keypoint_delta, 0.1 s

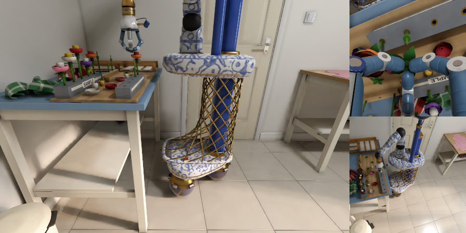R -211 33 894, -1 100 -1, -77 -1 -64, 9, tips 0 -14 133, 10 5 133, -12 7 134. Base. Camera 1015, 0 39 92, 100 -1 0

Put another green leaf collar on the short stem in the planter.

R499503499494500495509501507t500505498i496498497m506495495 B500500500
